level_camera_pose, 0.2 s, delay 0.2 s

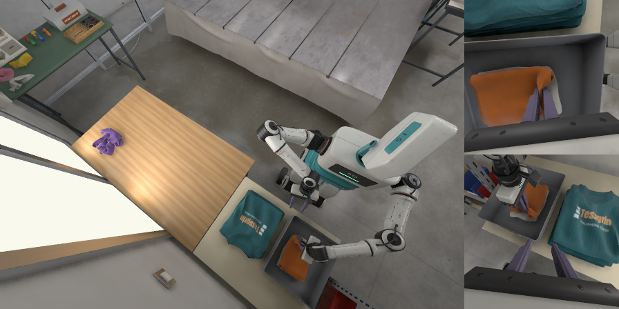R 336 1045 66, -4 90 -44, -93 12 34, 52. L 380 1189 -143, 0 100 0, 51 -1 86, 10. Base. Camera 1241, -3 94 35, 100 3 0
R584761266496590456407512534052 L595797214500600500551499586010 B500500500

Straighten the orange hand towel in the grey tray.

L595793213501600500551500586005
